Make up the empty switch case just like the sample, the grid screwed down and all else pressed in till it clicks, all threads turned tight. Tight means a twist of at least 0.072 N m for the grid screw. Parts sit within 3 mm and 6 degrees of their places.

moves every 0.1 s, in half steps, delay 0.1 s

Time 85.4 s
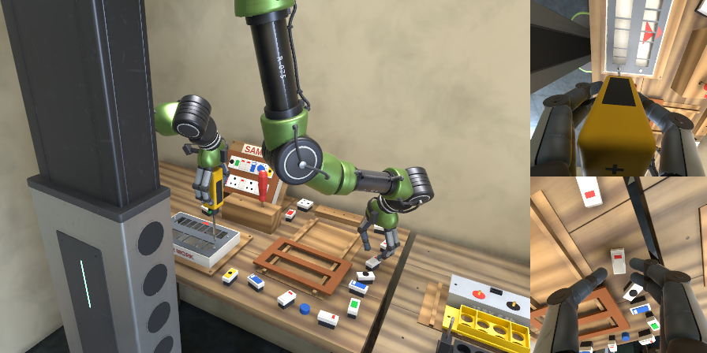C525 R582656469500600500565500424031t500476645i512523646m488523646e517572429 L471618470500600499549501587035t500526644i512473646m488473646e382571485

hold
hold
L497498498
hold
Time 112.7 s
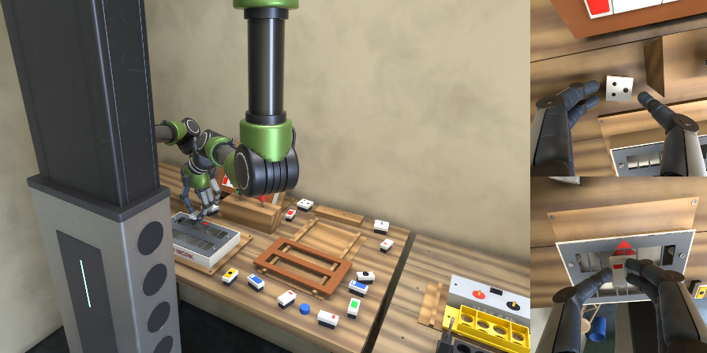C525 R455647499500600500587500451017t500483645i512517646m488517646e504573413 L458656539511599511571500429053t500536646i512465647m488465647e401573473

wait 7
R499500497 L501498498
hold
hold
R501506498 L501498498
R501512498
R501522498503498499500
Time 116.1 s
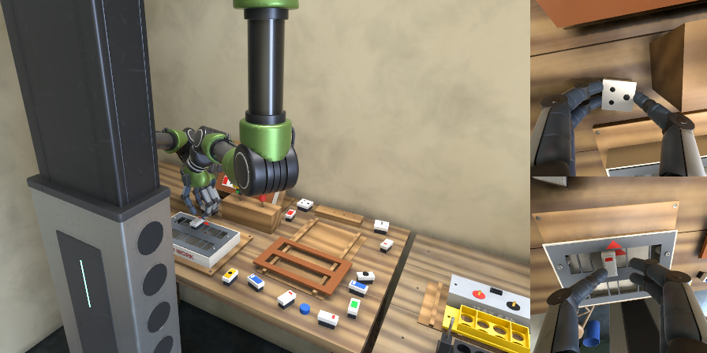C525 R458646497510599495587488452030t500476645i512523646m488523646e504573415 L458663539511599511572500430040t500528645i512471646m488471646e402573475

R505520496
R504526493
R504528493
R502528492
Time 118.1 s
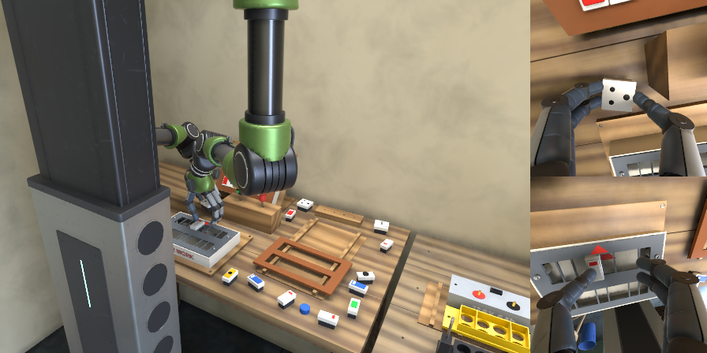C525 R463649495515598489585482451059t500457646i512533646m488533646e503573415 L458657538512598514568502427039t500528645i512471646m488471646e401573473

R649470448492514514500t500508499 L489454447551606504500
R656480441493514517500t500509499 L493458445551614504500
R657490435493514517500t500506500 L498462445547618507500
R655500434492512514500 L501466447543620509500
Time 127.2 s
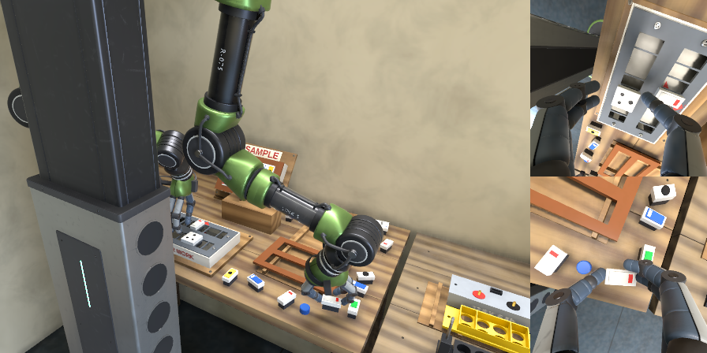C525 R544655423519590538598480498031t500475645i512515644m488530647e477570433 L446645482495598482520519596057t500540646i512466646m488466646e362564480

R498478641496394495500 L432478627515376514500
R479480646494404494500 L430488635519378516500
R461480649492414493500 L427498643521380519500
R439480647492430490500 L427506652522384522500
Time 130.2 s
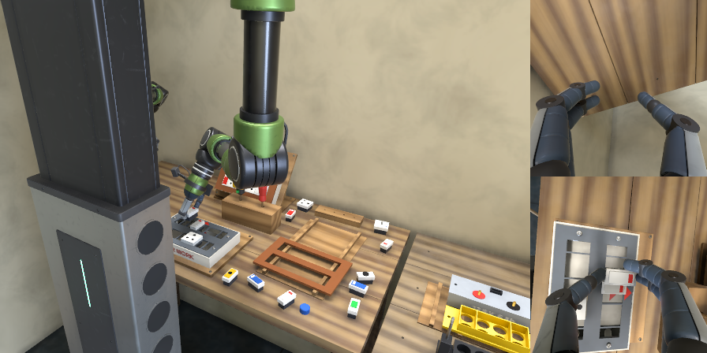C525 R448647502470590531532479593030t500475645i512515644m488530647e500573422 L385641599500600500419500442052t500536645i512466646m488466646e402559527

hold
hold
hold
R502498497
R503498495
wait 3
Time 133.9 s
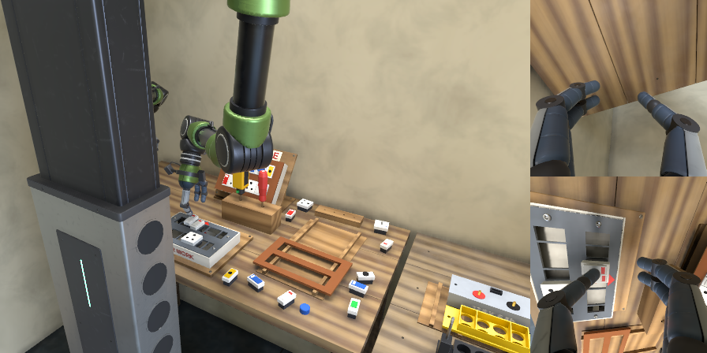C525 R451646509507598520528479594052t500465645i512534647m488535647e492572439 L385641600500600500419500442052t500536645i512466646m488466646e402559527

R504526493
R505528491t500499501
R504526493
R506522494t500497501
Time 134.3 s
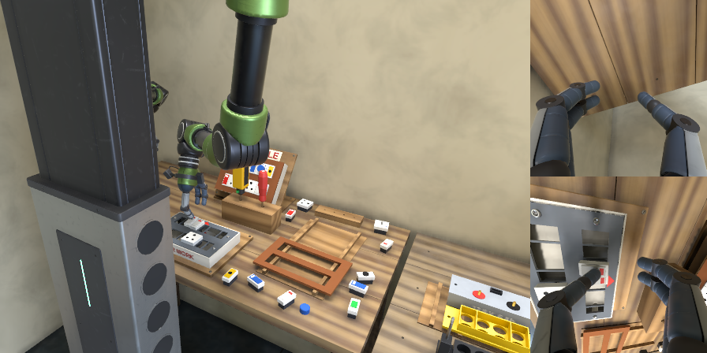C525 R452649509510598518528480594051t500467645i512534646m488535647e490571441 L385640599500600500419500442052t500536645i512466646m488466646e402559527

hold
Rt500493502
Rt500492502
Rt500491502
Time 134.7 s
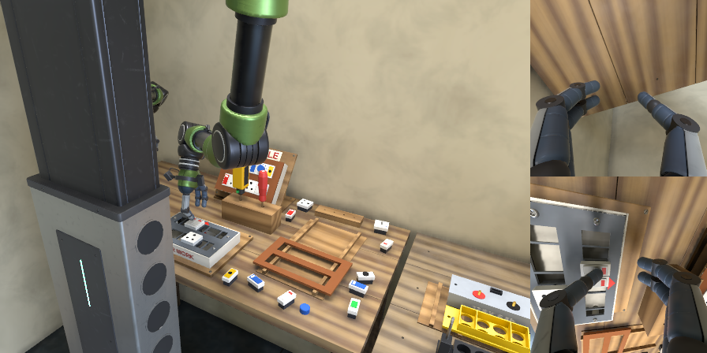C525 R452651509509598518528480594048t500469644i512534646m488535647e490571441 L385641599500600500419500442052t500536645i512466646m488466646e402559527

Rt500490502
Rt500489502
Rt500488502
R504510493t500488502 L508496495500502500500
R504506493t500487502 L522494490500506500500
R512496491503498499500t500486502 L553486478499516502500
R524482486504490500500t500486502 L590478465498530503500
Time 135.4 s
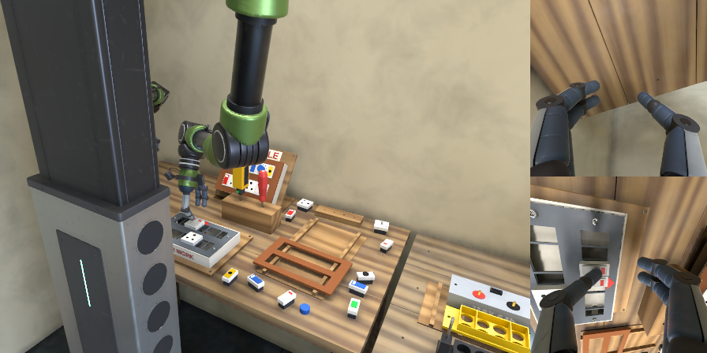C525 R452650509509598518528480594050t500468645i512534646m488535647e490571441 L387640599500600499418500443052t500536645i512466646m488466646e402560527

R557470473509476505500t500487502 L623466452498542503500
R599462458516458509500 L646456445499548502500
R633460437518444513500t500505499 L657446442502552501500
R650462419516440512500t500509498 L662442442503554499500
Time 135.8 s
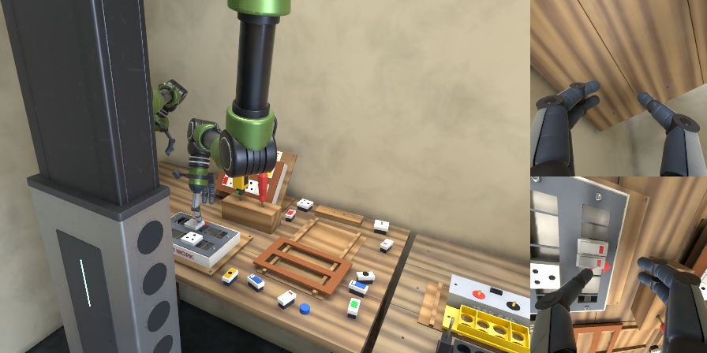C525 R461646506504597523516477596063t500454647i512534646m488535647e495573434 L405635593498600499408498462052t500536645i512466646m488466646e408565517

R651468405512444512500t500509498 L662438442505554499500
R646476398507452509500t500505499 L659438443508554495500
R643486392500464504500 L656438441509552493500
R641500391495476501500 L655438438508550491500
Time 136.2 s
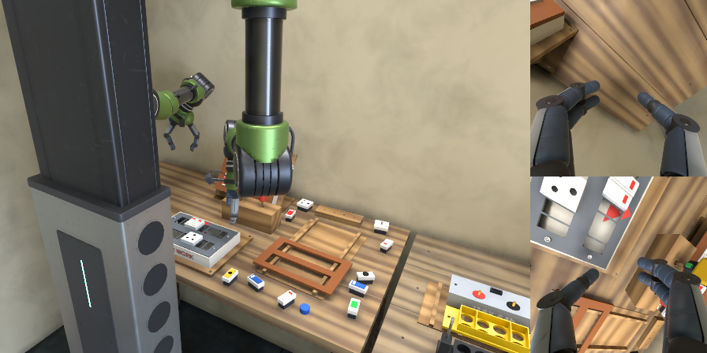C525 R485642492489595528489471595053t500464645i512534646m488535647e502572411 L431626584499600503401499490052t500536645i512466646m488466646e414568506

R640510392488488500500 L652438434509548489500
R640522392483498497500 L653440430510548487500
R638526391478508494500 L651442424511546486500
R637528390475516492500 L648446418512544484500
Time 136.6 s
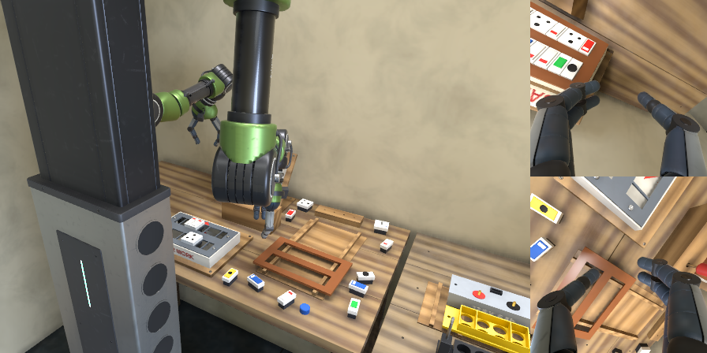C525 R507643475486597522482476595053t500464645i512534646m488535647e495570398 L455616574505600508401504517052t500536645i512466646m488466646e418570499

R635526389471520494500 L646450410510540483500
R633526385469524501500 L641454402509536480500
R632524383472528509500 L635462394506532478500
R631522380477530519500 L629468383505528475500
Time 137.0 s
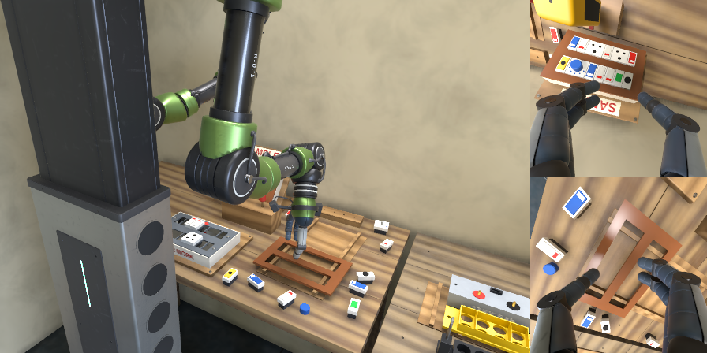C525 R528647458488599509492490599053t500464645i512534646m488534647e485570401 L479608560516598512408510538052t500536645i512466646m488466646e421570494

R629522376487532530500 L623478375502522473500
R626520370501530538500 L616486366500516472500
R613520372510528538500 L608496360496512472500
R594522379516524532500 L600506354492506470500
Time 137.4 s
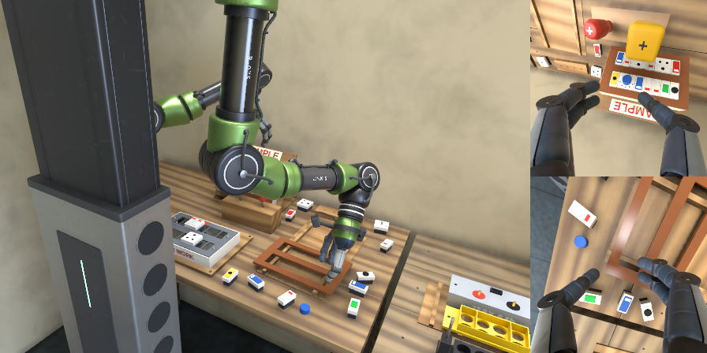C525 R548651439473596507510496599053t500464645i512534646m488534647e487572417 L498605541530595511415521549052t500536645i512466646m488466646e423571489

R566522404516516524500 L591520349487500471500
R539522435511510513500 L580532348481496473500
R518516466 L571544344475490476500
L561554346468486479500
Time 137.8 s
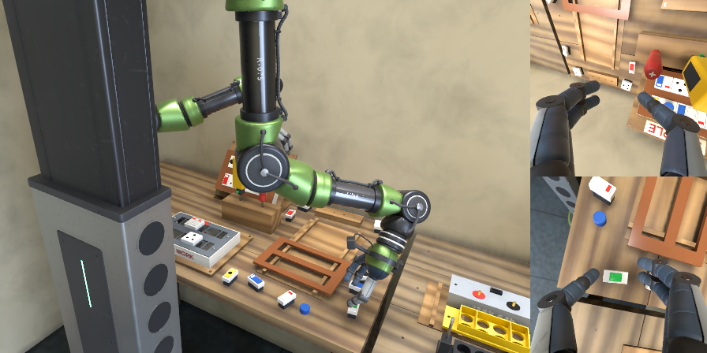C525 R558655425461590518520489597053t500464645i512534646m488534647e501573424 L514608518544590505420536548052t500536645i512466646m488466646e423571484

L552562345464482483500
L544570347459480487500
R498500499 L536576345456478492500
L527580344453474498500
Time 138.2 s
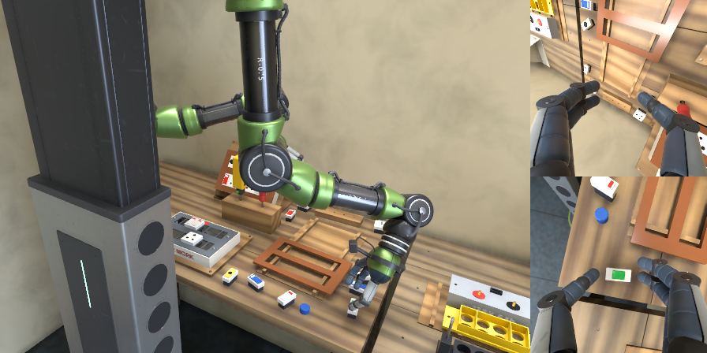C525 R558655425461591518520490597053t500464645i512534646m488534647e503573424 L523617493552585493420551532052t500536645i512466646m488466646e423571480

L518582343450472503500
L509582343447468508500
L501584345445464514500
L492584344444460520500
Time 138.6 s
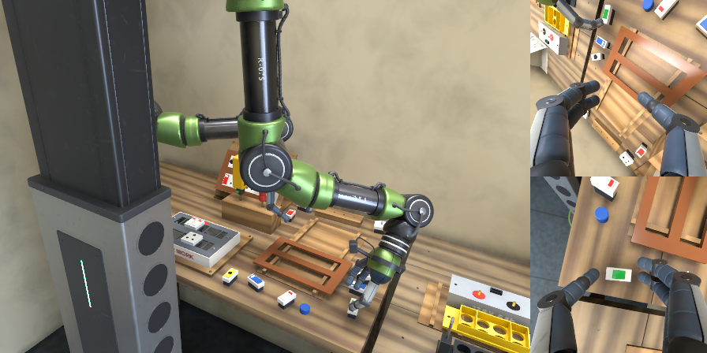C525 R559655424462591518520490597053t500464645i512534646m488534647e503573424 L526630468553583479417555506052t500536645i512466646m488466646e425571478

L484586346442454528500
L475588349440448534500
L470586362443446538500
L470582382451448541500
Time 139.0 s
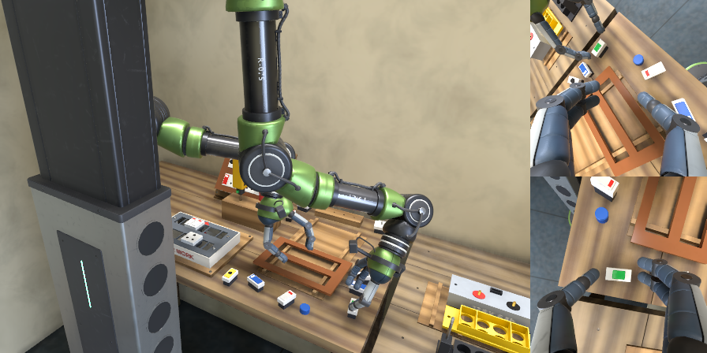C525 R558655425462591518520490597053t500464645i512534646m488534647e503573424 L524644444547582467413539471052t500536645i512466646m488466646e429570475

L474568415462458533500
L481550449475472522500
L488532477486484512500
L493516491494492506500
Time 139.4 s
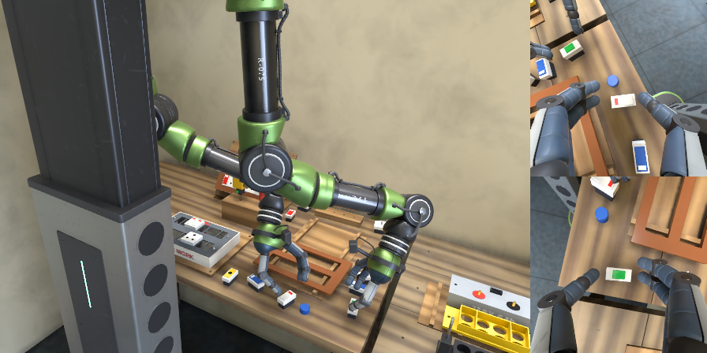C525 R559655424462591518520490597053t500464645i512534646m488534647e503573424 L521654430541582460417516447052t500536645i512466646m488466646e435568473

hold
hold
hold
hold
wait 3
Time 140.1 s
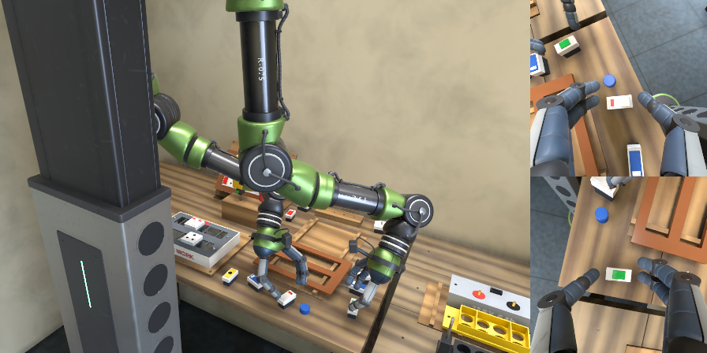C525 R558655424462591518520490597053t500464645i512534646m488534647e503573424 L520655429541582460418514445052t500536645i512466646m488466646e436567473

L497498501
R496498500
hold
L496500500
hold
R497498501
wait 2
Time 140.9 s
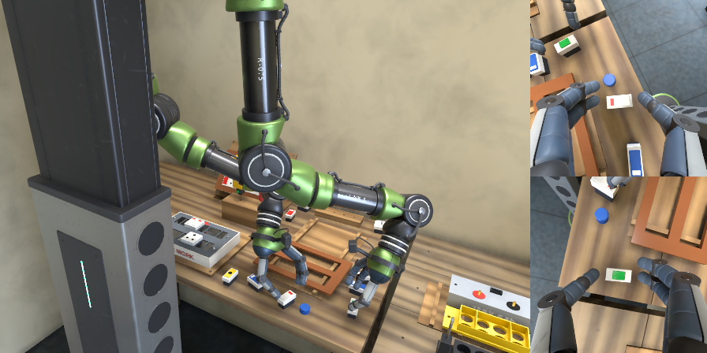C525 R558655425462591518520490597053t500464645i512534646m488534647e502573424 L520655429541582460418514445052t500536645i512466646m488466646e436567473

L497508501
L496518500
L496532500
L496540500t500496500i500504500m500504500
L497538501t500489500i500510500m500511500
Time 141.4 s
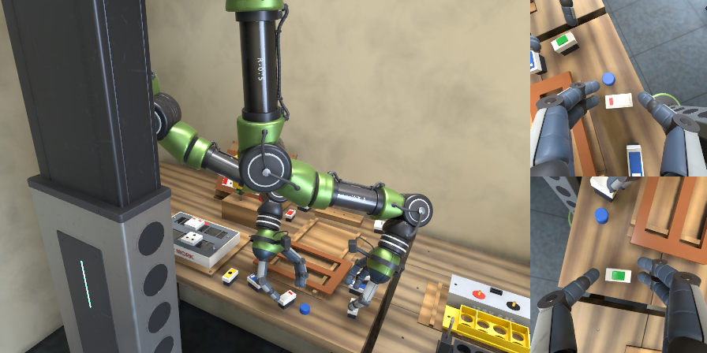C525 R558655425462591518520490597053t500464645i512534646m488534647e502573424 L520658429541582460418514445052t500536645i512466646m488466646e437567473

L497528501t500496500i500503500m500503500
Lt500498500i500502500
Lt500498500i500501500m500501500
Lt500492498i500506499m500506499
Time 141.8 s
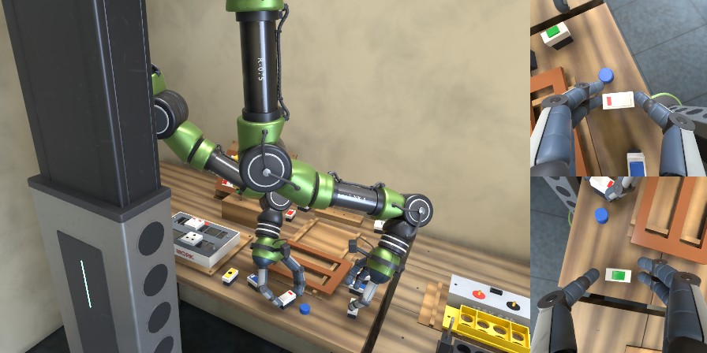C525 R558655425462591518520490597053t500464645i512534646m488534647e502573424 L520663430541582460418514445042t500530645i512472646m488470646e441565472

Lt500487497i500509498m500511498
Lt500486496i500510497m500513497
Lt500489497i500507498
Lt500489497i500505499m500516496
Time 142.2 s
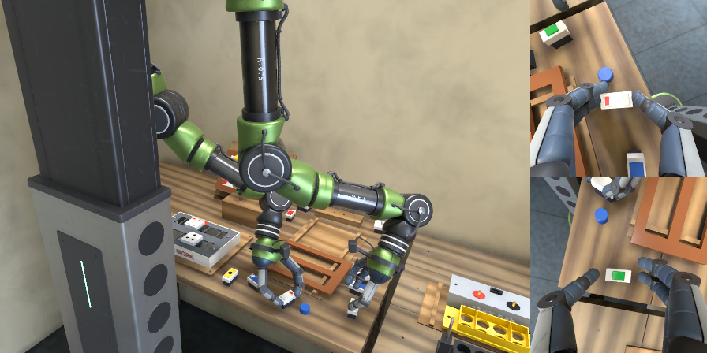C525 R558655425462591518520490597053t500464645i512534646m488534647e502573424 L520663430541582460418514445033t500525645i512480645m488470647e442565472

Lm500517496
Lt500489497
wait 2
L498494499
L498480499
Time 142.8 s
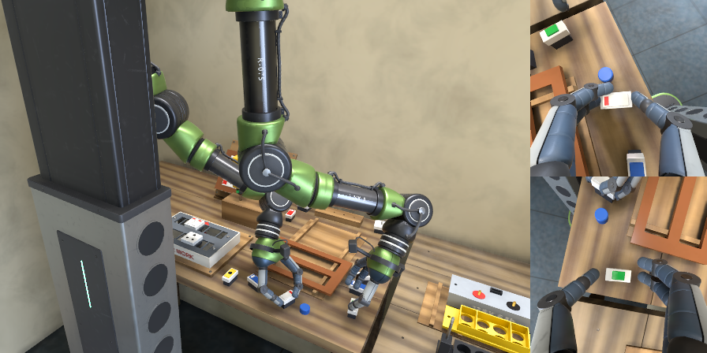C525 R558655425462591518520490597053t500464645i512534646m488534647e502573424 L520663430541582460418514445030t500525644i512485644m488470647e442565472

L497458498
L476440516503500506500
L444428544508502518500
L410430574513504529500
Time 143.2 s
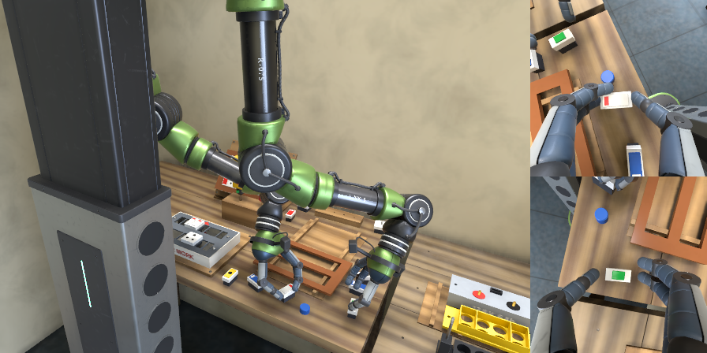C525 R558655425461591518520490597053t500464645i512534646m488534647e502573424 L519657430539583460418513445030t500525644i512485644m488470647e437567473

L387436593521508531500
L375444603524508526500
L370450607525508517500
L367456607517500507500
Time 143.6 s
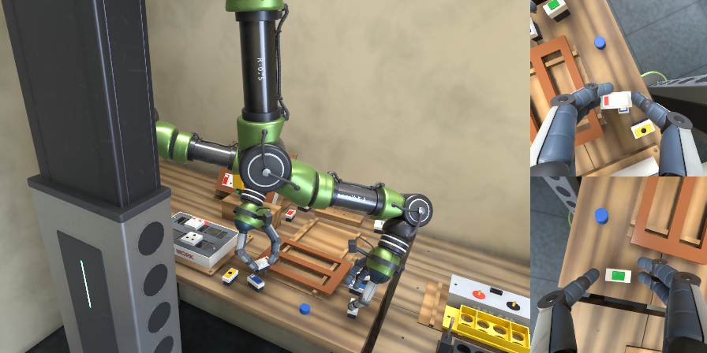C525 R558655425461591518520490597053t500464645i512534646m488534647e502573424 L502647445525591468414506449030t500525644i512485644m488470647e422571476

L363462607505492499500
L356474606493476489500
L352488605484462479500
L361506594481452473500
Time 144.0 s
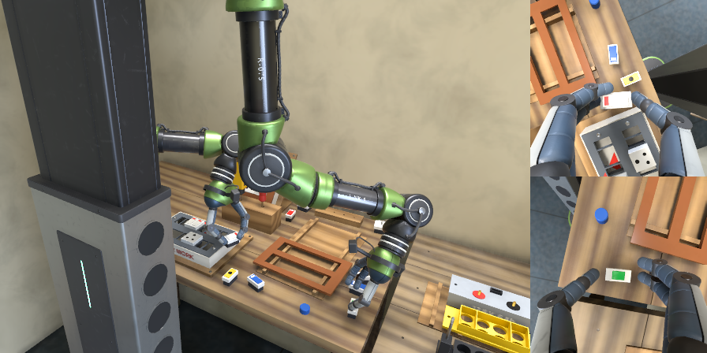C525 R558655425461591518520490597053t500464645i512534646m488534647e502573424 L481642462528592472418508444030t500525644i512485644m488470647e399573477

L376524576485448470500
L408534550492456474500
L443534527498472483500
L472524512501486491500
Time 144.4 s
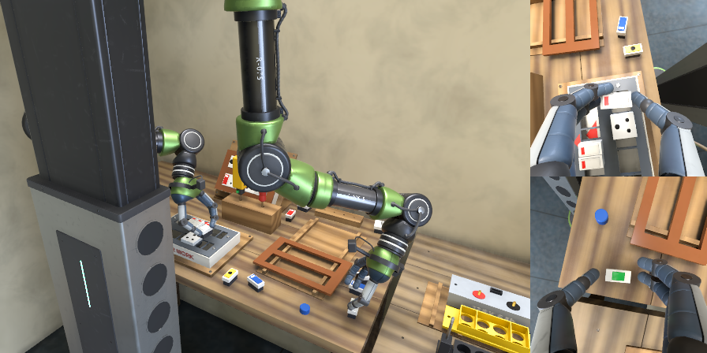C525 R558655425462591518520490597053t500464645i512534646m488534647e503573424 L463645474548584474436513424030t500525644i512485644m488470647e377569465

L491514504502494497500
hold
hold
hold
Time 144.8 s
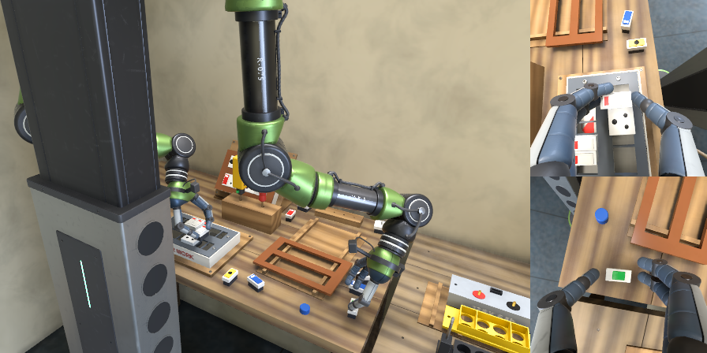C525 R558655425462591518520490597053t500464645i512534646m488534647e502573424 L462647475551582476439515422030t500525644i512485644m488470647e374567461

hold
hold
L498500499
hold
hold
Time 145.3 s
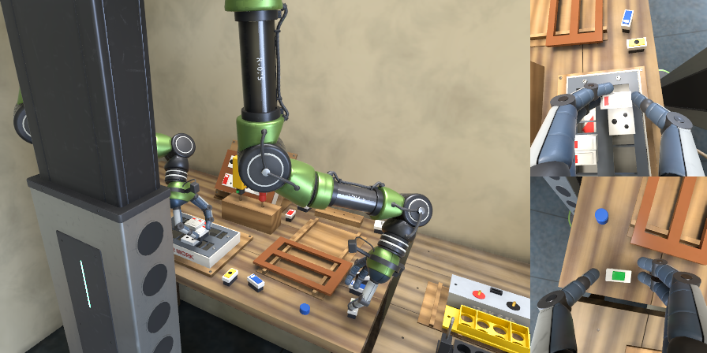C525 R558655425462591518520490597053t500464645i512534646m488534647e502573424 L461647474551582476439515422030t500525644i512485644m488470647e374567461

L497506501
L497512498
L495522497500502500500
L495526497
L497526498
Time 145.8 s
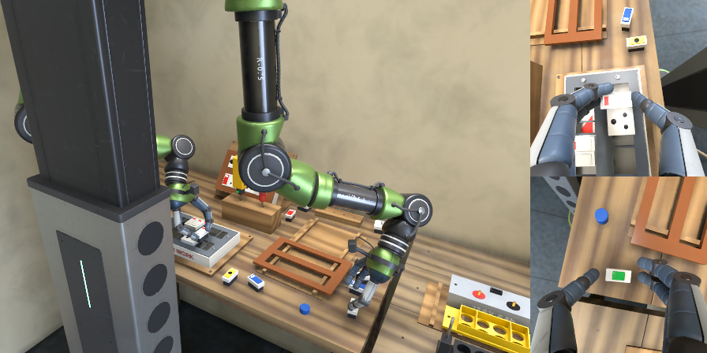C525 R558655425462591518520490597053t500464645i512534646m488534647e502573424 L461649474551583476439515422030t500525644i512485644m488470647e375567461

L498524499
L498518499
L498514499
Lt500490498m500518495
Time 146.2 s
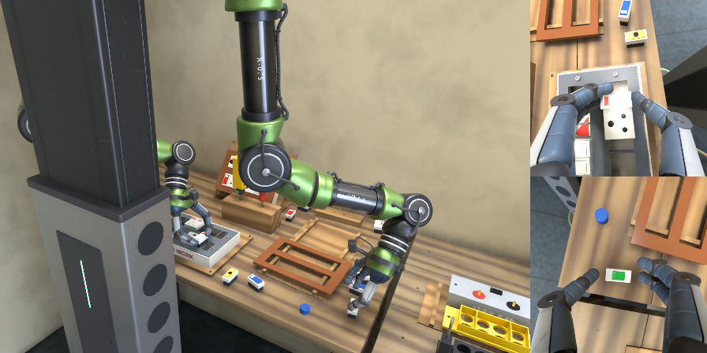C525 R558655425462591518520490597053t500464645i512534646m488534647e502573424 L461652474551582476439515422030t500524644i512485644m488470647e376568461

hold
hold
hold
R498508499 Lt500492498m500514497
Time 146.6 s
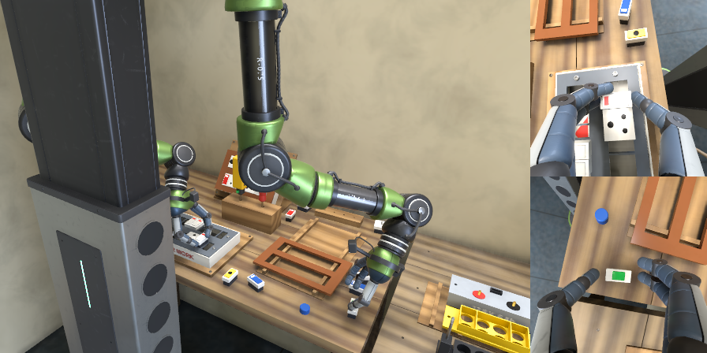C525 R558655425462591518520490597053t500464645i512534646m488534647e502573424 L461653474551582476439515423030t500525645i512485644m488470646e376568462

R498520499 L498500499t500497499m500505499
R501534498503500499500 L498498499t500501500i500499500m500499500
R501542498t500504500i500496500m500496500 L498492499t500502500i500498500m500498500
R501538498t500511500i500489500m500489500 L498476499t500503500i500496500m500497500
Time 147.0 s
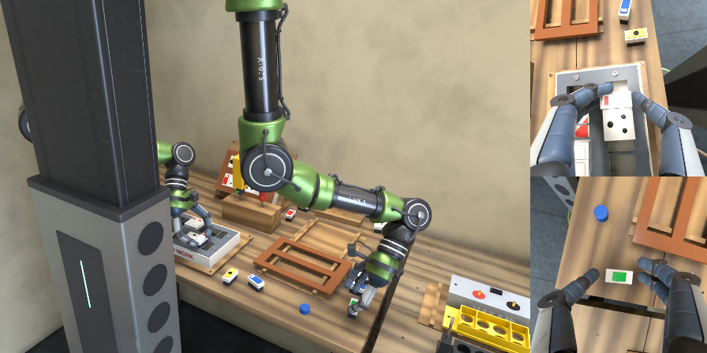C525 R558659425462591518520489597053t500464645i512534646m488534647e503573424 L461653474551583476439515422033t500526645i512484644m488468647e376568462

R500528500t500504500i500497500m500497500 L500458500502500501500t500504500i500495500m500496500
Rt500502500i500498500m500498500 L504454505513498513500t500508500i500486502m500494500
Rt500502500i500499500m500498500 L510460511528496528500i500486502m500497500
Rt500508499i500494499m500493499 L520474521544494544500i500489502m500501500
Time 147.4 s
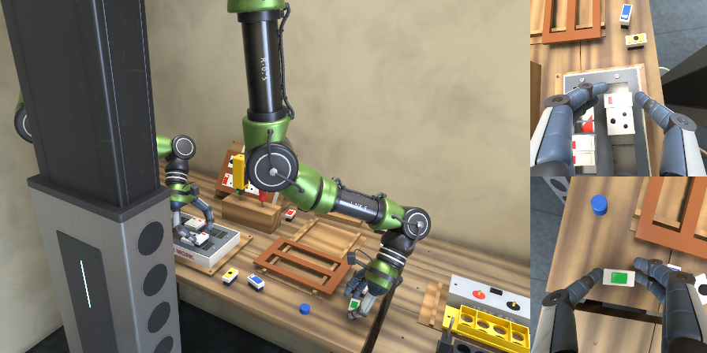C525 R558663424462590519520488597042t500470645i512528647m488529647e506573424 L461648475549585479439516423046t500532645i512475645m488463647e374567461

Rt500513497i500490498m500489498 L531484530552492554500i500494501
Rt500514496i500490498m500487497 L536494533557492557500i500497501
Rt500512496i500493498 L533500526553492552500
Rt500512497i500494499m500483496 L521510515539494537500
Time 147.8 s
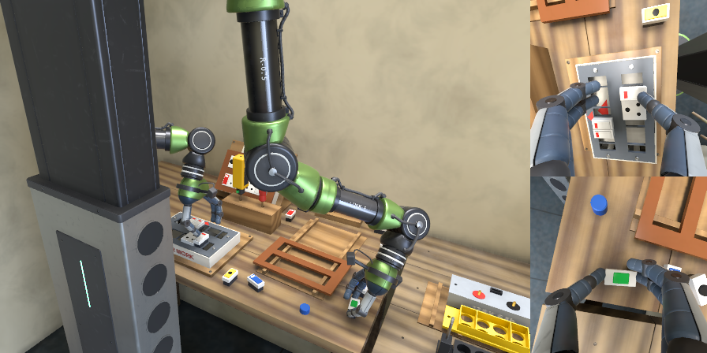C525 R558663425462591519520488597032t500475645i512519645m488530647e506573424 L465646480523597505436519425052t500535645i512466646m488465647e379570472

R498500499 L510518506523496520500
Rm500482495 L499524502
L493526500
L491528499t500501501
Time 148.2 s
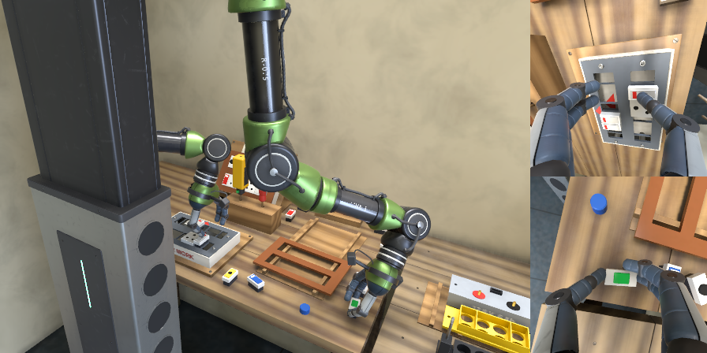C525 R558663425462590519520488597030t500475645i512514644m488530647e506573424 L467648481510598519436521426052t500534645i512466647m488465647e388572476

L491526499t500502501
L492522502
Lt500504502
Lt500506502
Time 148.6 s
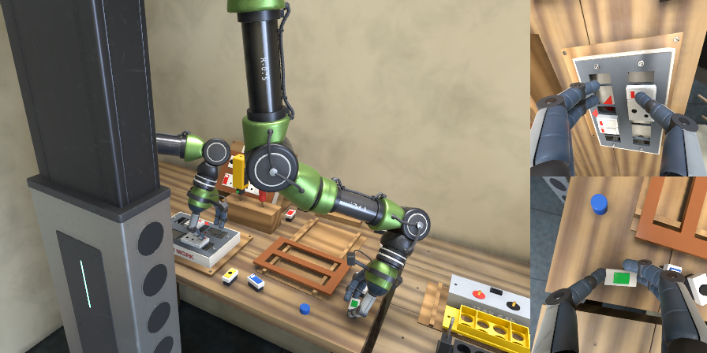C525 R558663424462590519520488597030t500475645i512514644m488530647e506573424 L466651481510598518436520426049t500532644i512466647m488465647e389572476

Lt500507502
Lt500508502
hold
Lt500509502
Lt500510502
R497498501
R497494501 L493508500t500511502
R497480501 L491498507502498501500t500511502
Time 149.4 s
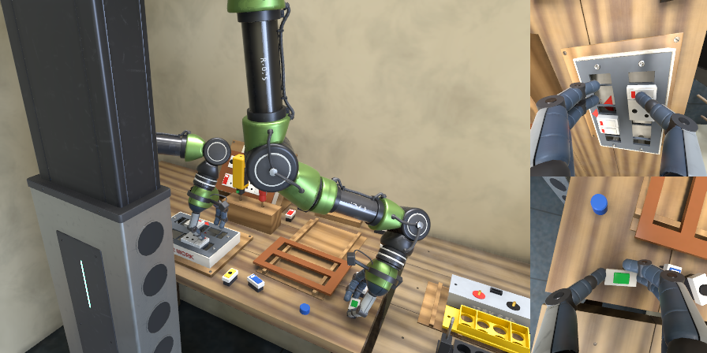C525 R558663424462590519520488597030t500475645i512514644m488530647e506573424 L466651481510598518436520426050t500532645i512466647m488465647e389572476

R497458501 L485482517500492500500t500512502
R481444521493494496500 L474470545496472502500
R450442561485482486500 L457462584492444502500
R416448595480470479500 L442464619488420505500t500495499
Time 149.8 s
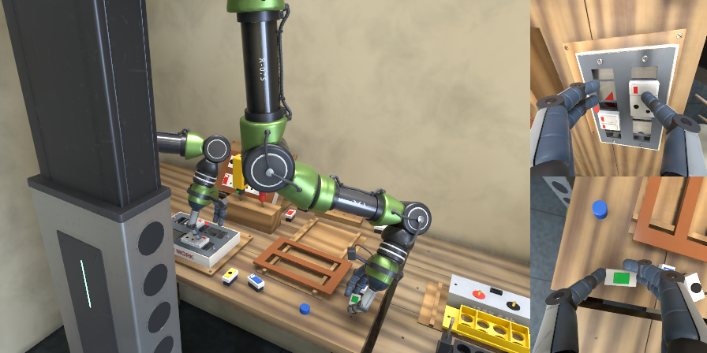C525 R558659425462591518520489597030t500475645i512514644m488530647e503573424 L465649484508598517439519423060t500543647i512466647m488465647e388572475

R390458612480464472500 L425470639485404505500t500492499
R377464613487462467500 L416478646485398505500t500493499
R369470608499464467500 L414484646488398505500
R366474605511470474500 L412490645491402504500
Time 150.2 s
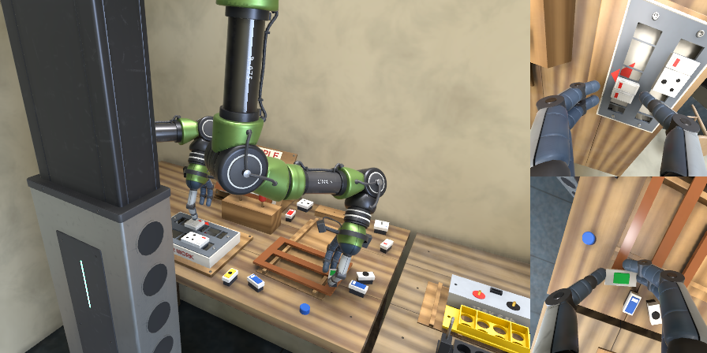C525 R544651440473596502502499600030t500475645i512514644m488530647e488572417 L455644503499599511479511403055t500537646i512466647m488465647e388572468

R364478601520476482500 L411498647492410505500
R363480598527484493500 L413502648495418504500
R360482596530490501500 L413506651495426504500
R358480595530496508500 L412506650498432503500
